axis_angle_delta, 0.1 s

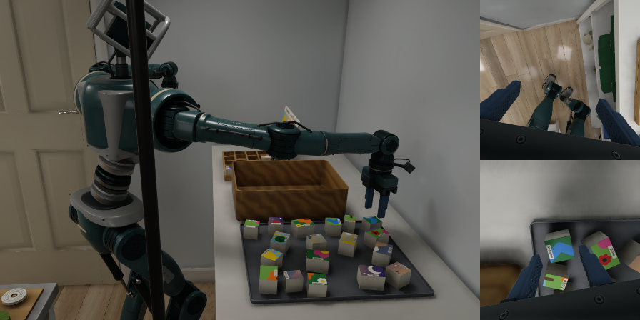R 460 -656 80, -1 -1 -100, -47 -88 1, 54. L 379 263 191, 0 0 -100, 42 -91 0, 110. Base. Camera -568 -1120 630, 66 67 -35, 71 -70 1

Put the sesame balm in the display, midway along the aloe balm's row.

right position: -0.1 0.1 -0.9; rotation: -0.83 -0.16 -0.54 0.1
left position: 0.0 0.0 0.0
base: 0.0 0.0 0.0
